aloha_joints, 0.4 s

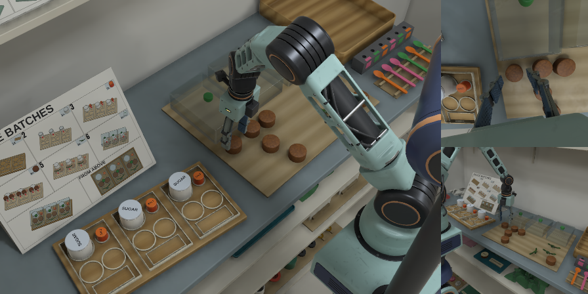R joints -23 41 -31 108 36 36 -41, 525 -12 69, 8 1 -100, 17 -99 1, 63. Torso joints 421. Base. Camera -168 673 1251, 46 -42 -79, -67 -74 0
[-0.395, 0.715, -0.543, 1.888, 0.636, 0.626, -0.714, 0.46, 0.421, 0.000, 0.000, 0.000]

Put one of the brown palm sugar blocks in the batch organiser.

[-0.362, 0.753, -0.501, 1.888, 0.668, 0.580, -0.743, 0.46, 0.421, 0.000, 0.000, 0.000]
